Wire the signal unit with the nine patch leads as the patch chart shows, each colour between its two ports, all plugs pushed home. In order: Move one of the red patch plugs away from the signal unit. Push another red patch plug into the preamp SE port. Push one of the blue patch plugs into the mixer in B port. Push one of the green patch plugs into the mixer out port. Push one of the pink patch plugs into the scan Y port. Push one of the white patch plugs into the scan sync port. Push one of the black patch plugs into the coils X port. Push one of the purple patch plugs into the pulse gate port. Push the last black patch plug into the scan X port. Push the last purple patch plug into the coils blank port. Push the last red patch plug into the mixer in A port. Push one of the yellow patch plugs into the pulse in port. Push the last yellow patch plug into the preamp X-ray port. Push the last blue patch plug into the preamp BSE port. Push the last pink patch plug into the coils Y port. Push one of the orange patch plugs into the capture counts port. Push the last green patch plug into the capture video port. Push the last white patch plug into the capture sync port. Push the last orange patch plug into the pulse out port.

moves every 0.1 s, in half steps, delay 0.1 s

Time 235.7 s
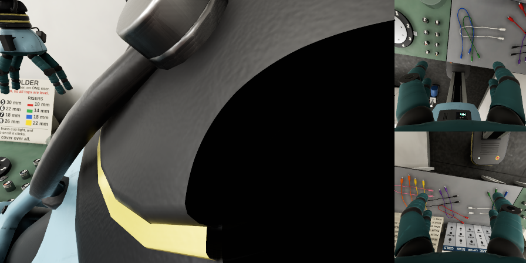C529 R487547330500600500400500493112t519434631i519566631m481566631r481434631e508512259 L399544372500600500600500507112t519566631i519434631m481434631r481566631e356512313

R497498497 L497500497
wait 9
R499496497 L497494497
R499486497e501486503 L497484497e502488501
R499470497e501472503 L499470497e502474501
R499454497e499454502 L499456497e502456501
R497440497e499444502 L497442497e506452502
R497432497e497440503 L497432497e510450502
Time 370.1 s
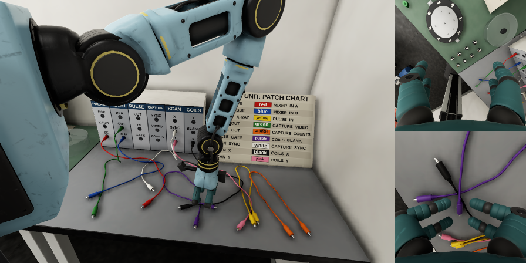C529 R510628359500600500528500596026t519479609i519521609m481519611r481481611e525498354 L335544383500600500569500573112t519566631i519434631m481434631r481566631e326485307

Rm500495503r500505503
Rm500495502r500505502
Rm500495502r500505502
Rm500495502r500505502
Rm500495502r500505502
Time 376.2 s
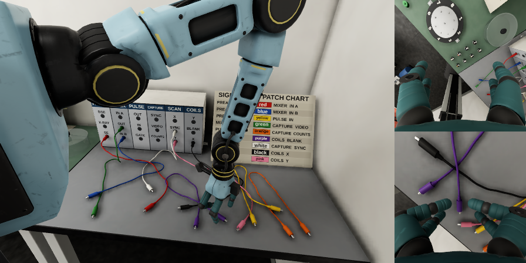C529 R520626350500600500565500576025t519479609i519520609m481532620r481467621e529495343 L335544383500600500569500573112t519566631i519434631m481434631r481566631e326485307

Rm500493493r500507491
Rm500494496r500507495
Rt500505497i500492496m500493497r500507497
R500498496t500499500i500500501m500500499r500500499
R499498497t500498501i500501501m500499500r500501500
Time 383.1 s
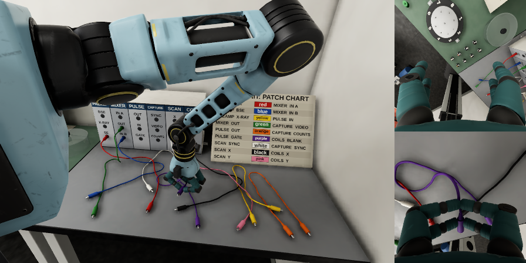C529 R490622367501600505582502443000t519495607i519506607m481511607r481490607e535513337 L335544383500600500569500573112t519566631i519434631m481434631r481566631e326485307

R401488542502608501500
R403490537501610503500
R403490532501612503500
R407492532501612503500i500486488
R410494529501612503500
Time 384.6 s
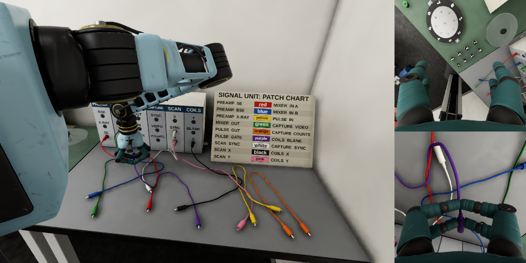C529 R444621397501600498401501486000t519495607i519506606m481511607r481490607e508530377 L335544383500600500569500573112t519566631i519434631m481434631r481566631e326485307

R464510604503552503500m500485488
R475510608504528501500e441510532
R487510593
R496506573
R500504545
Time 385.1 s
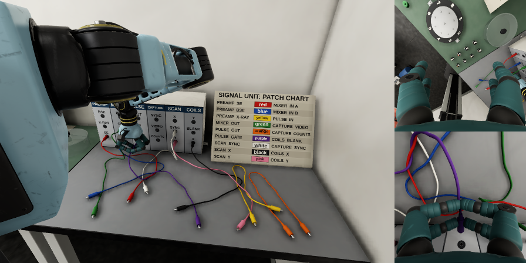C529 R439623417500600499400500510000t519495607i519505606m481511607r481490607e498532383 L335545383500600500569500573112t519566631i519434631m481434631r481566631e326484307

R504502525
R501500509
hold
hold
hold
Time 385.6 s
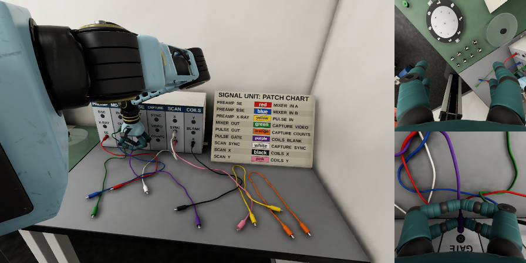C529 R439623420500600500400500509000t519495607i519505606m481511607r481490607e497533383 L335544383500600500569500573112t519566631i519434631m481434631r481566631e326484307

hold
R500498504
R501498509
R501498513
R501498513498500499500
R500498511
R501498509
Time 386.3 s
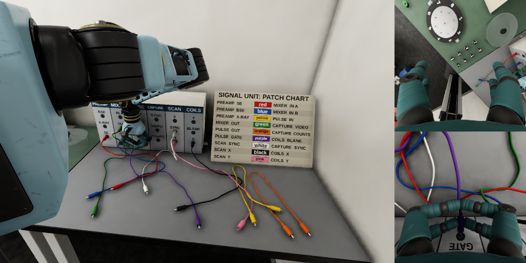C529 R439624422500600500400500509000t519495607i519505606m481511607r481490607e496533384 L335544383500600500569500573112t519566631i519434631m481434631r481566631e326484307

hold
R500498504
hold
hold
R500498500
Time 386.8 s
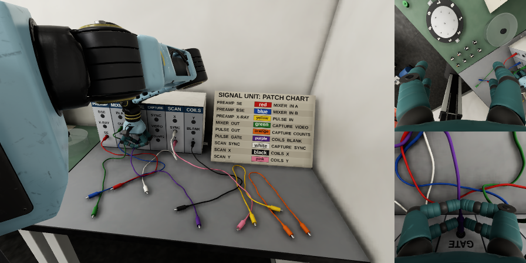C529 R440624424500600499400500509000t519495607i519505606m481511607r481490607e495533384 L335544383500600500569500573112t519566631i519434631m481434631r481566631e326484307

hold
R500498500
hold
R500498500
R499498502
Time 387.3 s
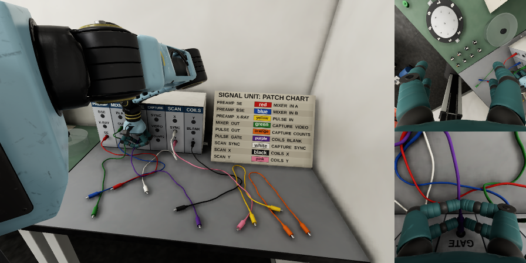C529 R440624424500600499400500509000t519495607i519505606m481511607r481490607e495533384 L335544383500600500569500573112t519566631i519434631m481434631r481566631e326484307

R499498502
R499498502
R500498504
hold
hold
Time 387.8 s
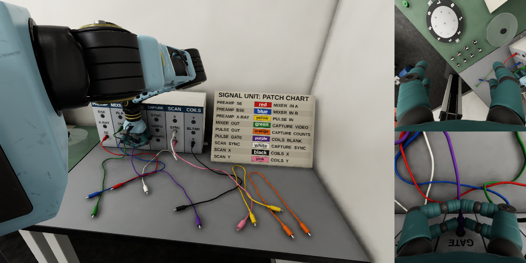C529 R440624425500600499400500509000t519495607i519505606m481511607r481490607e494533384 L335544383500600500569500573112t519566631i519434631m481434631r481566631e326485307

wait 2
R500498504
hold
R501498509
R502500511
R501500515
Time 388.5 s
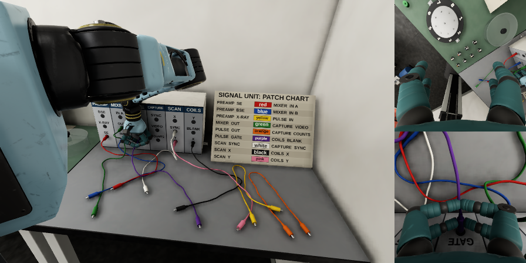C529 R440624426500600499400500509000t519495607i519505606m481511607r481490607e494533384 L335544383500600500569500573112t519566631i519434631m481434631r481566631e326485307

R502498518
R501498520
hold
R501500513
R502498511
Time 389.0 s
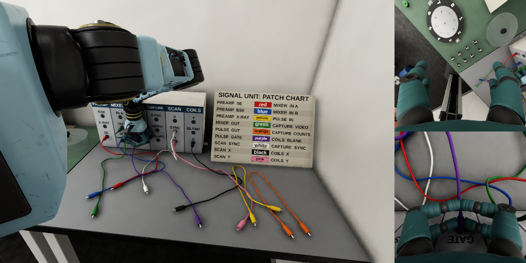C529 R440624427500600499400500509000t519495607i519505606m481511607r481490607e493534385 L335544383500600500569500573112t519566631i519434631m481434631r481566631e326485307

R502498507500502500500
R500498500
R499498497
R500498494
hold
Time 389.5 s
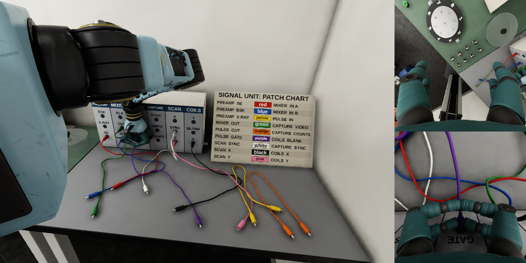C529 R440624427500600500400500510000t519495607i519505606m481511607r481490607e493534385 L335545383500600500569500573112t519566631i519434631m481434631r481566631e326485307

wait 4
R500498496
R500498494
hold
hold
hold
R500498496t500507494i500488490m500487490r500513489
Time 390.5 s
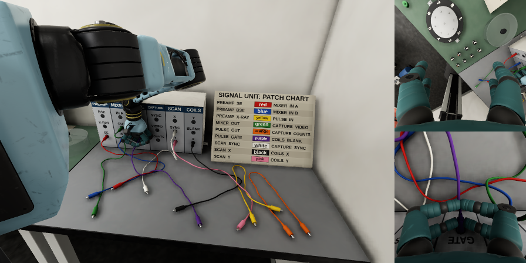C529 R440624427500600499400500510000t519495607i519506607m481511607r481490607e494533385 L335545383500600500568500573112t519566631i519434631m481434631r481566631e326484306

Rt500498499i500498497m500495496r500505496
Rt500489502i500511502m500506501r500494501
R501498498t500486502i500515502m500509502r500490502
R501496498t500486502i500516502m500510502r500489502
R501494498t500493501i500512501m500506502r500493501
R499484497i500509501
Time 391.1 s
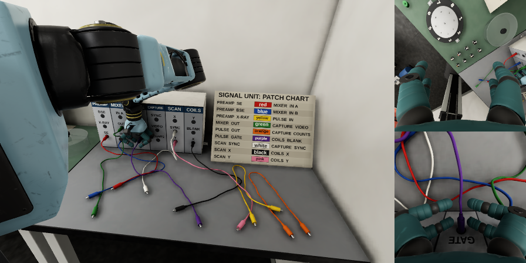C529 R440623427500600499400500510027t519479609i519522609m481521609r481479609e494533384 L335544383500600500569500573112t519566631i519434631m481434631r481566631e326484307

R498476493i500505500r500499500
R499466487r500501500
R501460475501496498500i500501500r500501500
R507464445501482498500i500500501
R519472415501464498500i500499500
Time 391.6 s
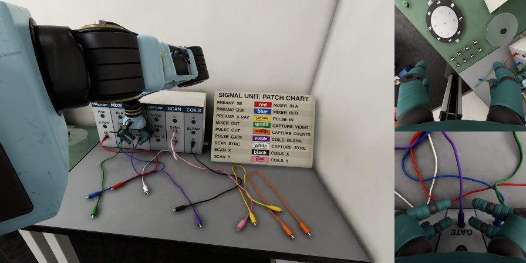C529 R440618424500600500400500509030t519478609i519525609m481521610r481479609e496532384 L335544383500600500569500573112t519566631i519434631m481434631r481566631e326484307

R529484398499440497500
R539492395499420497500i500497500
R550502395497408497500i500497500
R559506394496406499500
R569510393496408499500
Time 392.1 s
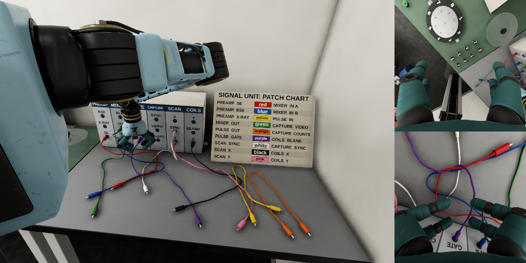C529 R447616405502600501407502462028t519478609i519522609m481521610r481479609e508528377 L335544383500600500569500573112t519566631i519434631m481434631r481566631e326485307

R579514391496412499500i500499500
R587516391497416497500
R592516395499418497500
R598516402499420497500
R603518406498420499500e561470399 Le501502503
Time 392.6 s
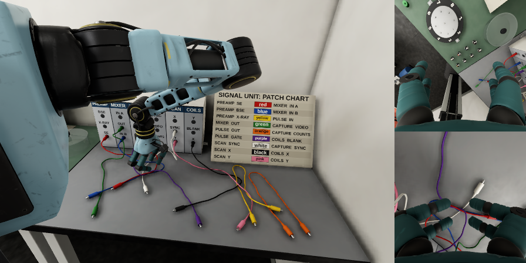C529 R466619382502600501451502413026t519478609i519521609m481521610r481479609e526524359 L335544383500600500569500573112t519566631i519434631m481434631r481566631e326485307

R607520412496422499500
R608522414497422497500
R608526416497420497500
R600528420499418497500
R583528431499422497500
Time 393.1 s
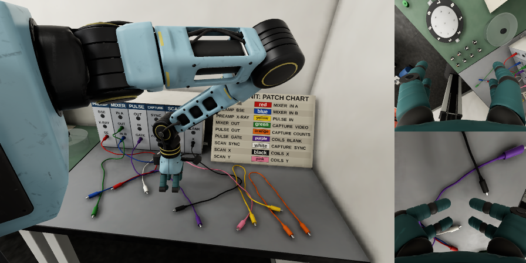C529 R488624365503600501506501400026t519478609i519521609m481521610r481479609e535515340 L335544383500600500569500573112t519566631i519434631m481434631r481566631e326485307

R562526442499432497500
R540520461499450497500e499488491
R521516478498470499500e501496498
R510510491
hold
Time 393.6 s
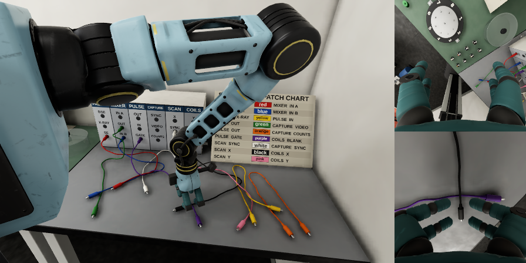C529 R497629357503600502539500408026t519478609i519521609m481521610r481479609e535512336 L335544383500600500569500573112t519566631i519434631m481434631r481566631e326485307

hold
hold
R499498497
hold
hold
R498498499
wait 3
R497508497503498491500
R494516498506498483500
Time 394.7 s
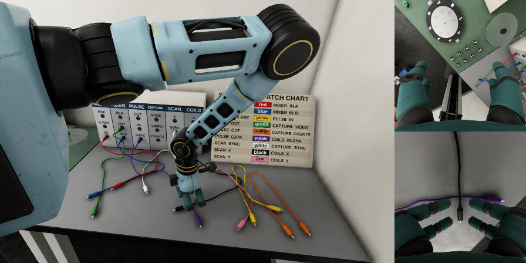C529 R497629357503600501539500408026t519478609i519521609m481521610r481479609e535512337 L335544383500600500569500573112t519566631i519434631m481434631r481566631e326485307

R494524498509498482500
R496528499507498486500
R498528499
R499524497e487518536
R499518497501500498500e489512530
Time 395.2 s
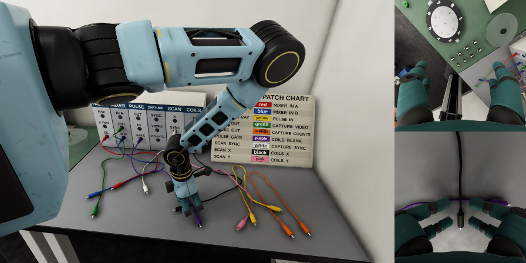C529 R497634358513599506541500409026t519478609i519521609m481521610r481479609e533518345 L335545383500600500569500573112t519566631i519434631m481434631r481566631e326485307

R499512497e492506523
Re493504514
hold
hold
Rm500500501r500499501
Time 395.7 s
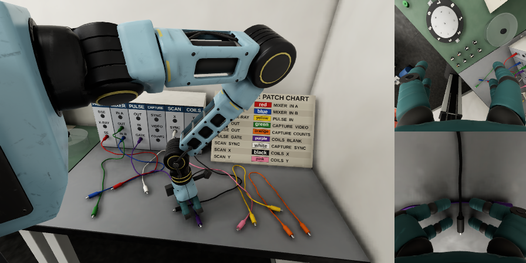C529 R496636357513599506541500409026t519478609i519521609m481521609r481479609e532519348 L335544383500600500569500573112t519566631i519434631m481434631r481566631e326485307

hold
hold
R501504498t500505500i500495500m500496501r500504501
hold
R501506498t500505500i500495500m500496501r500504501
R501506498t500505500i500495500m500496501r500504501
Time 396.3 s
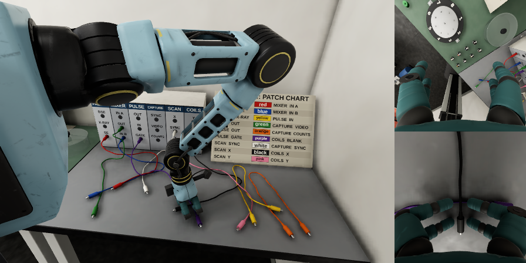C529 R496636357513599506541500409018t519483609i519517609m481518608r481483608e532519348 L335544383500600500569500573112t519566631i519434631m481434631r481566631e326485307

R501506498t500505500i500495500m500496501r500504501
R501508498t500505500i500495500m500496501r500504501
Rt500505500i500495500m500497502r500503502
Rt500505500i500495500m500502502r500498502
R503508499t500505500i500495500
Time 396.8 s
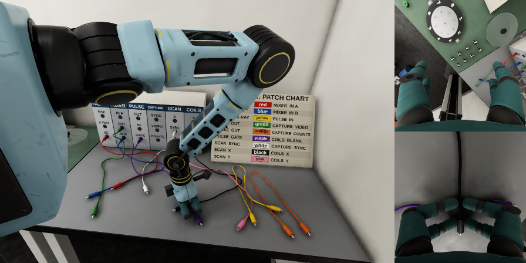C529 R496636357512599506541500409002t519491609i519510609m481513607r481488607e532519348 L335544383500600500569500573112t519566631i519434631m481434631r481566631e326485307

Rt500505500i500495500
Rt500505500i500495500
Rt500504497i500493495m500495499r500505499
Rt500509492i500486488m500488493r500512493
R503506499t500512489i500481483m500483488r500517488
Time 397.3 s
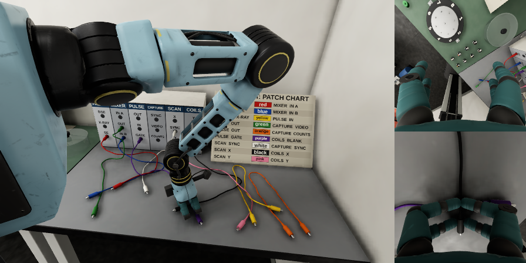C529 R496637357513599506541500409000t519494609i519507609m481512607r481488607e532519348 L335545383500600500569500573112t519566631i519434631m481434631r481566631e326485307

R502498501t500511490i500483484m500485489r500515489
R502490501
R501478498
R499466497
R500458496
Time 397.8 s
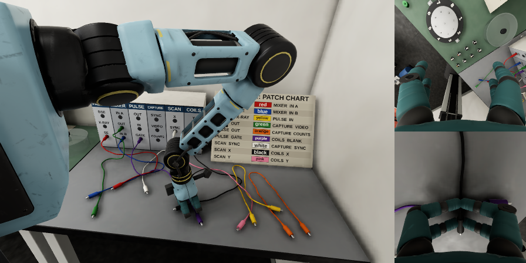C529 R497634358513599506541500409000t519495609i519507609m481511607r481489607e533517346 L335544383500600500569500573112t519566631i519434631m481434631r481566631e326485307

R499458497
R499468497
R501478498
hold
R501494498
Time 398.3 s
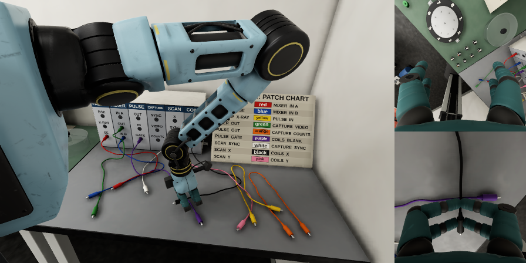C529 R497628357513599506541500409000t519495609i519507609m481511607r481489607e534513341 L335544383500600500569500573112t519566631i519434631m481434631r481566631e326485307

hold
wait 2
R499490504502506501500
R499480515502516501500
R506462547502536501500
R509448578503554499500
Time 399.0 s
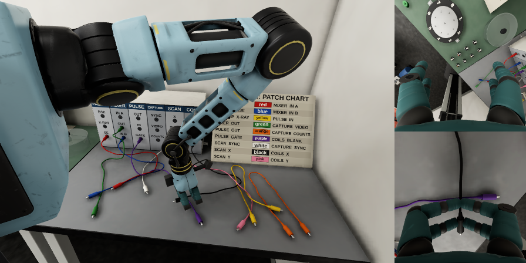C529 R497627358513599506538500408000t519495609i519507609m481511607r481489607e534512340 L335544383500600500569500573112t519566631i519434631m481434631r481566631e326485307

R498434591504574500500
R480426584506590502500e503514491
R458422568506600502500e500526504
R444424554505606504500
R438428545505610504500r500515488
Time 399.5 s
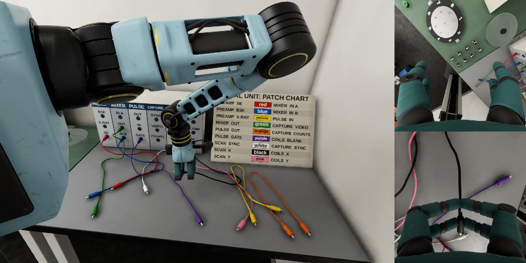C529 R495614374514599501487503401000t519495609i519507609m481511607r481489607e535512337 L335544383500600500569500573112t519566631i519434631m481434631r481566631e326485307

R438436541507614505500
R442444541506616507500
R447454540506616507500
R454464549505616508500
R464472563505614508500
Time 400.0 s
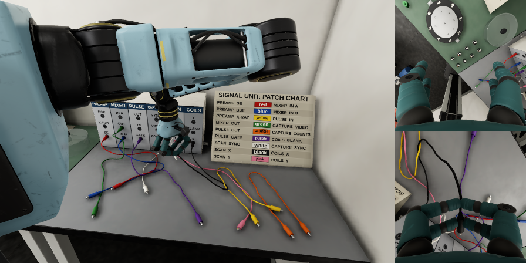C529 R482600384508600495415504447000t519495608i519507609m481511607r481489607e533517345 L335544383500600500569500573112t519566631i519434631m481434631r481566631e326485307

R473482584507604509500
R481490602508586507500m500485489
R490498614509556505500
R496504614508530503500
R501506596508510501500
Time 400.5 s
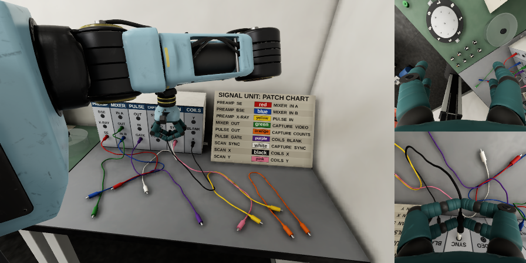C529 R477598401501600496400501505000t519495608i519506609m481511607r481489607e530519353 L335544383500600500569500573112t519566631i519434631m481434631r481566631e326485307

R503506573i500483485m500485488
R503504544
R502502522
R501500509
hold
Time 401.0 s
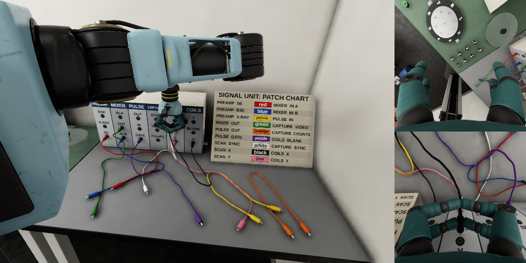C529 R478599416500600499400500510000t519495608i519506609m481511607r481489607e525522361 L335544383500600500569500573112t519566631i519434631m481434631r481566631e326484307

R501498498503500499500
hold
hold
hold
R501498503
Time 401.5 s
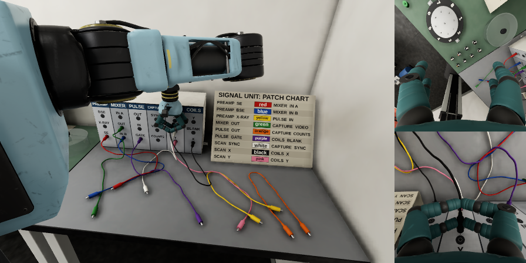C529 R478599417500600500400500509000t519495608i519506609m481511607r481489607e525522361 L335544383500600500569500573112t519566631i519434631m481434631r481566631e326485307

R501498509
R501498513499500502500
R501498513
R500498511
R499498508
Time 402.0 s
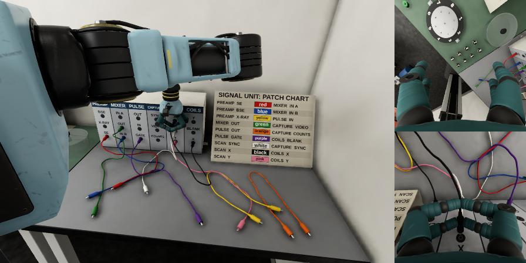C529 R478599419500600499400500509000t519495608i519506609m481511607r481489607e525522362 L335544383500600500569500573112t519566631i519434631m481434631r481566631e326485307

hold
R499498502
R500498500
R500498500
R500498500
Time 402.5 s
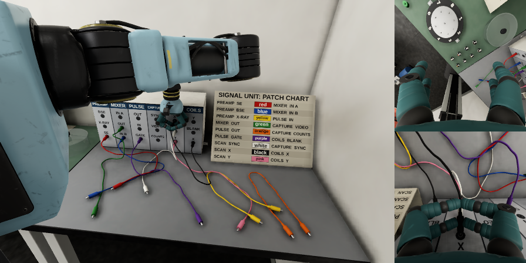C529 R478599420500600499400500509000t519495608i519506609m481511607r481489607e524522363 L335544383500600500569500573112t519566631i519434631m481434631r481566631e326485307

hold
R500498500
hold
R500498500
R499498502
